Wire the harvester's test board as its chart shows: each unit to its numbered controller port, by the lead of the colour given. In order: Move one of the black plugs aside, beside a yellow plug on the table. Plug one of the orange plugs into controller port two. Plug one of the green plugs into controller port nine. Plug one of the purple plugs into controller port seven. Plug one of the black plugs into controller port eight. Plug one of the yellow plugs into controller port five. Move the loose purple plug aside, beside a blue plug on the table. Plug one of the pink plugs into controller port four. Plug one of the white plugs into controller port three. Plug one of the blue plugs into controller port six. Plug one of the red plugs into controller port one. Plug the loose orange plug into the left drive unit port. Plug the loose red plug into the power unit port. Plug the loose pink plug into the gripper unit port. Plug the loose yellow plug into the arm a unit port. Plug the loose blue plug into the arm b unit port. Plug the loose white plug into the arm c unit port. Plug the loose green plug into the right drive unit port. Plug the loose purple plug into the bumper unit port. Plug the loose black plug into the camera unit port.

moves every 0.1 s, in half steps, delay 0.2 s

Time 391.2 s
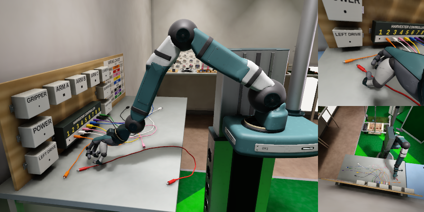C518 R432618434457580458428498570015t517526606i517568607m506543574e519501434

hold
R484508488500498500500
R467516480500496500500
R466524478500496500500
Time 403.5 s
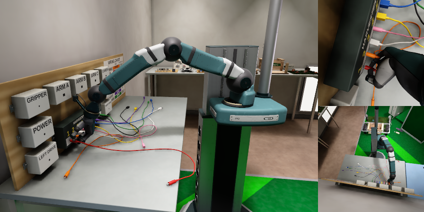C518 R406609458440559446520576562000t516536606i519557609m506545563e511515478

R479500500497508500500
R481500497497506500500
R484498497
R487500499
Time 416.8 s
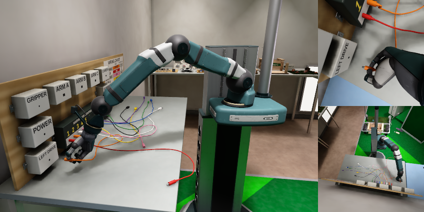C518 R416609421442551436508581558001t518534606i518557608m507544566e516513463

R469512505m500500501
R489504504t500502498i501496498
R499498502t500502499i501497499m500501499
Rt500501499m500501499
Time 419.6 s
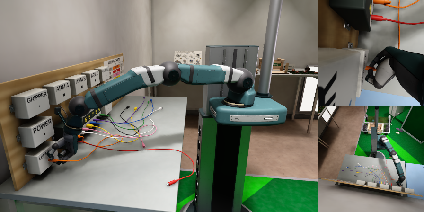C518 R399611424434554448528583549000t516535605i518556608m507545563e508537463

R490502502500502500500
R492502501
hold
hold
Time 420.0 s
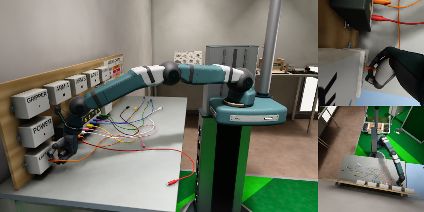C518 R399611424434553448528583549000t516535605i518556608m507545563e508536463

R497500500
R504500498500500500500
R507500498
hold
hold
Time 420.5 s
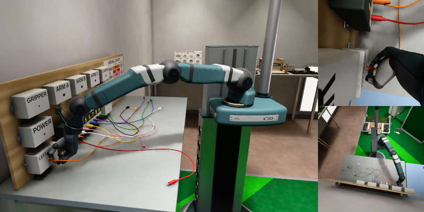C518 R399611424433553447528583549000t516535606i518556608m507545563e509535463

R504500501
R504500498
hold
hold
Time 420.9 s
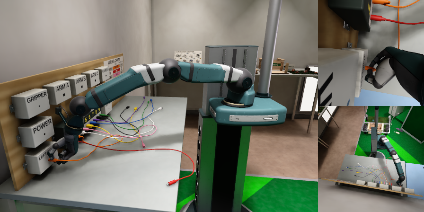C518 R400611424434553447528583549000t517535606i519555608m507545563e509534463

hold
R502500501t501513493i503488492
R500500500t500504498i501496498
Rt500499500i500501500
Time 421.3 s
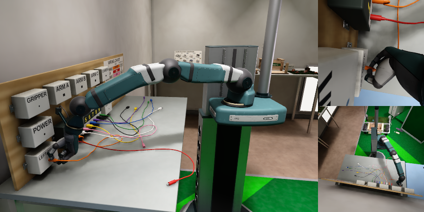C518 R400611423434553447528583549000t518535606i519555608m507545563e509534463

R500498500t500496500i500503500
R506494502t500494500i499507500m500500501
R513490506t500492500i499509499m500499505
R526482512t500497500i499509499m500498507
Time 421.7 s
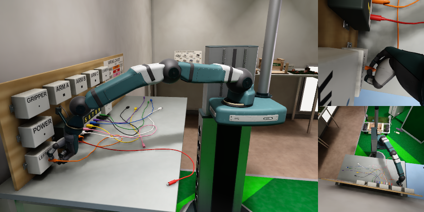C518 R400611423434553447528583549004t518532606i518558609m507545563e509534463

R539476516502496501500t499497500i499507499m500499507
R559470511505486504500i500503500m500500506
R577470503506478508500i500501500
R583476493508472509500t500499500m500500503
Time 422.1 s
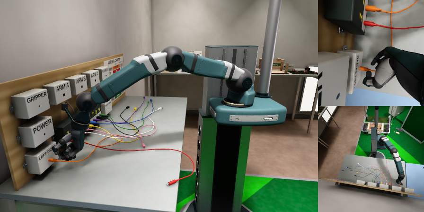C518 R406607426434553446526583550014t517527606i517568608m507543570e512523464

R578482486511468509500
R572488481511466509500
R571490479511466509500
R569490478511466512500
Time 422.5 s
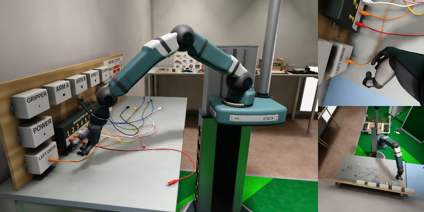C518 R424602424443552436507581558015t517526606i517568608m507543574e521504465

R566488478511468512500
R565490480511468512500
R564490478511468512500
R561492479511468512500
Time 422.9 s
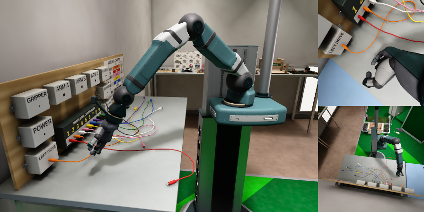C518 R439599419455552427485576564015t517525606i517568608m507543574e529494465

R561494479511468512500
R558494479511468512500
R554494481512468513500
R552494479511468515500
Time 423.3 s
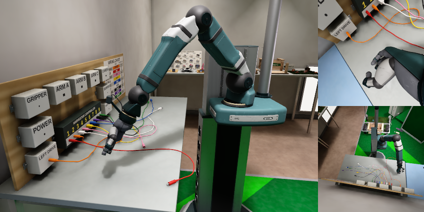C518 R452598415469555422463568563015t517525606i517568608m507543574e536487464

R552496479511468515500
R552496479511470515500
R552496479509470513500
R552494479511468515500
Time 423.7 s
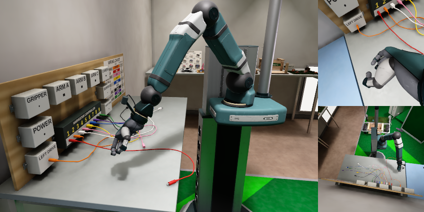C518 R464597411481559421441558557015t517525606i517568608m507543574e541483464

R554494478511468515500
R552494479511470515500
R552496479511470515500
R552496479511468515500
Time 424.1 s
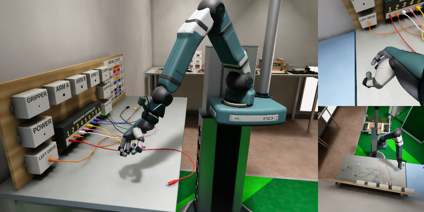C518 R475596407492564423424546546015t517525606i517568608m507543574e546480464

R552496479511470515500
R552494479510470516500
R554494478510468516500
R551496478510470516500
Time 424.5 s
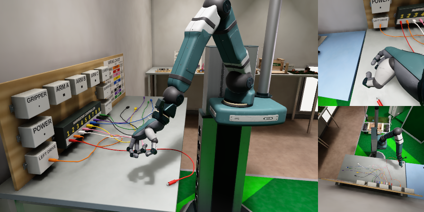C518 R487595404502570428410533530015t517525606i517568608m507543574e551478463

R551496478510470516500
R552496479510470516500
R552494479510470516500
R552494479508470518500
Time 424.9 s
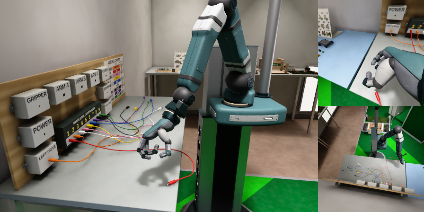C518 R498594400508576435402519510015t517525606i517568608m507543574e556476463

R552496479508470518500
R551496478508470518500
R547496480508472515500
R530496486505482510500
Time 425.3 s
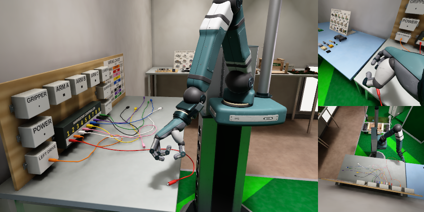C518 R510594396511582444401504486015t517525606i517568608m507543574e561474462

hold
hold
hold
B501500500
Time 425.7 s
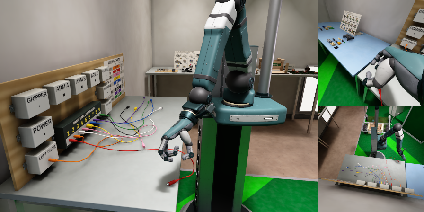C518 R513593394511584447402500479015t517525606i517568608m507543574e563473462

B506500502
B512500504
B519500506
B526500508
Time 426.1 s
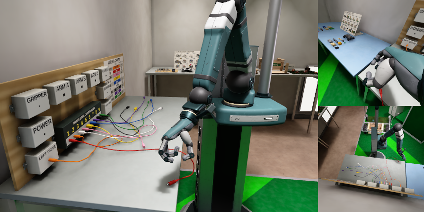C518 R514593393512584447402500479015t517525606i517568608m507543574e563473461

B532500510
B538500513
B543501515
B548501516
